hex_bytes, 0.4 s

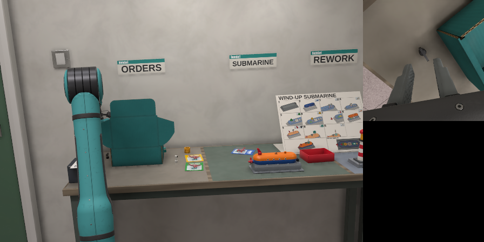R -404 438 1621, 19 98 -8, 90 -21 -37, 31. Base. Camera 1310, -1 20 98, 100 5 0

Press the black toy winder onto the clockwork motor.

8067FB82A7FA8087F1B88800800800
